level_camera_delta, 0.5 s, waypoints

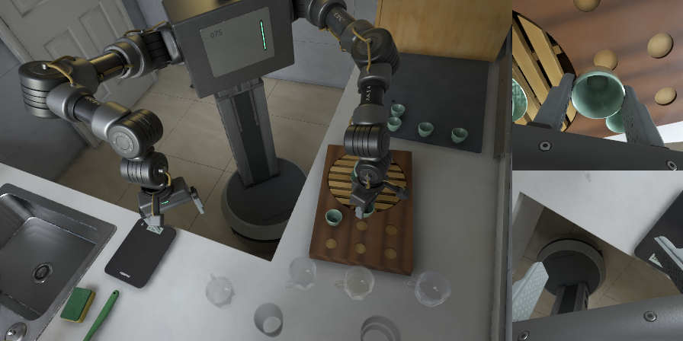R -315 713 434, 0 100 0, -94 0 -35, 110. L 181 881 516, 0 100 1, -70 0 -71, 47. Base. Camera 1010, -12 78 61, 99 16 0

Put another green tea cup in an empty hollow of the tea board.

R501500500 L495556490499500500498 B500500500
